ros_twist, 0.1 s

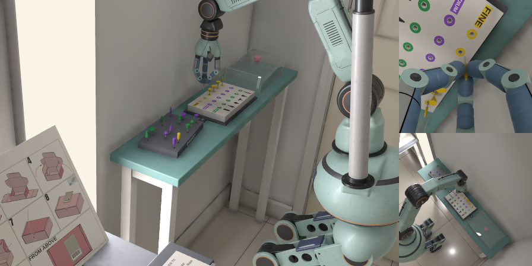R 488 2 109, 1 1 -100, 100 3 1, 3, tips 0 -9 146, 8 5 146, -9 5 146. Base. Camera -288 1576 872, 39 -78 -49, -87 -48 9

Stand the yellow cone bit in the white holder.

twist: {linear: {x: -0.005, y: -0.016, z: -0.087}, angular: {x: 0.01, y: 0.03, z: -0.06}}
gripper: {position: 0.000}
thumb: {thumb_x: 0.000, thumb_y: 0.000, thumb_z: 0.000}
index: {index_x: 0.000, index_y: 0.000, index_z: 0.000}
middle: {middle_x: 0.000, middle_y: 0.000, middle_z: 0.000}
cmd_vel: {linear: {x: 0.000, y: 0.000}, angular: {z: 0.00}}
